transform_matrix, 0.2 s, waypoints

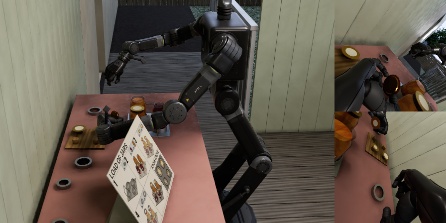R 523 -199 133, 34 2 -94, 43 89 17, 31, tips 16 15 107, 16 79 108, 6 43 74, -10 40 66, -22 39 60. L 489 126 114, -59 -79 -19, -81 59 4, 27, tips 17 -18 107, 17 -76 107, 6 -45 64, -10 -41 57, -22 -42 52. Base. Camera 354 1930 1026, -5 -90 -44, -100 5 1
right matrix: -0.836 0.431 0.339 0.523 0.464 0.886 0.016 -0.199 -0.294 0.171 -0.941 0.133; gripper: 0.031; thumb: 0.016 0.015 0.107; index: 0.016 0.079 0.108; middle: 0.006 0.043 0.074; ring: -0.010 0.040 0.066; little: -0.022 0.039 0.060
left matrix: -0.080 -0.806 -0.587 0.489 -0.180 0.591 -0.786 0.126 0.980 0.043 -0.192 0.114; gripper: 0.027; thumb: 0.017 -0.018 0.107; index: 0.017 -0.076 0.107; middle: 0.006 -0.045 0.064; ring: -0.010 -0.041 0.057; little: -0.022 -0.042 0.052
base: 0.000 0.000 0.000

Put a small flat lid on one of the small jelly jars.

right matrix: -0.836 0.431 0.339 0.523 0.463 0.886 0.016 -0.199 -0.294 0.170 -0.940 0.133; thumb: 0.016 0.014 0.108; middle: 0.006 0.043 0.075; little: -0.021 0.039 0.060
left matrix: 0.076 -0.833 -0.549 0.492 -0.114 0.539 -0.834 0.124 0.991 0.126 -0.054 0.119; gripper: 0.012; thumb: 0.016 -0.022 0.106; index: 0.017 -0.072 0.106; ring: -0.011 -0.042 0.057; little: -0.021 -0.041 0.052
